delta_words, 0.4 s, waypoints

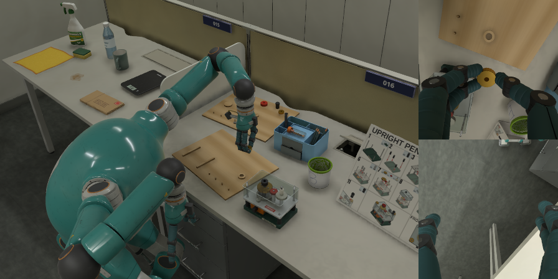R -146 970 874, 0 100 0, 28 0 96, 126, tips 0 -75 146, 12 74 147, -12 74 147. L 70 1027 1342, 4 100 -4, 57 1 82, 15, tips 0 16 145, 12 -15 146, -12 -16 147. Base. Camera 1196, -4 59 81, 100 7 0

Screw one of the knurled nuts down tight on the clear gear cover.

R right 0 tipaway 0 L left 9 down 4 near 102 tipnear 1 cw 19 close 15t500490497i500507498m500509497
